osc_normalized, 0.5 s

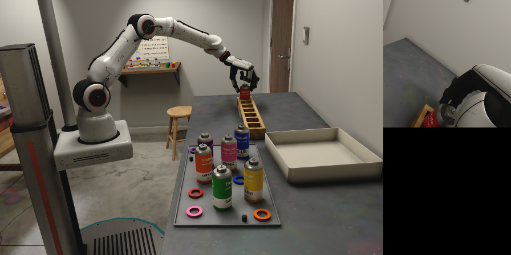R 829 230 110, 12 -4 -99, 94 -32 12, 48, tips 22 30 177, 34 99 178, 9 99 178, -14 61 79, -31 59 72. Base. Camera 142 -1244 517, 23 90 -36, 96 -27 -6

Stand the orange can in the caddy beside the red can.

[-0.142, -0.196, 0.439, 0.000, 0.000, 0.000, 0.05, -0.005, -0.051, 0.001, 0.000, 0.051, 0.001, 0.000, 0.057, 0.001, 0.002, -0.025, 0.071, 0.004, -0.022, 0.055, 0.000, 0.000, 0.000]
